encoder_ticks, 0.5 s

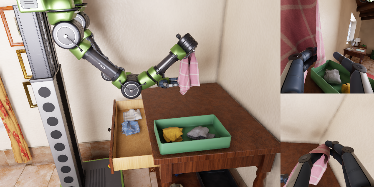R joints 4 37 95 68 -107 15, 719 -60 1238, 66 74 -14, 67 -49 56, 0, tips 0 -4 145, 12 3 147, -12 3 147. L joints -10 18 68 98 -85 -11, 643 -80 1027, 59 -79 17, -80 -60 0, 31, tips 0 24 145, 12 -23 146, -12 -24 146. Torso joints 650. Base. Camera 249 -1213 1542, 12 89 -43, 99 -16 -5
2095,2464,3124,2819,826,2218,0,0,-4,145,12,3,147,-12,3,147,1939,2254,2827,3162,1084,1925,31,0,24,145,12,-23,146,-12,-24,146,650,0,0,2048

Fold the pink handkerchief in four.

2095,2464,3124,2818,825,2217,0,0,27,124,12,-24,130,-12,-23,131,1952,2262,2814,3162,1071,1922,16,0,17,145,12,-16,146,-12,-17,146,650,0,0,2048
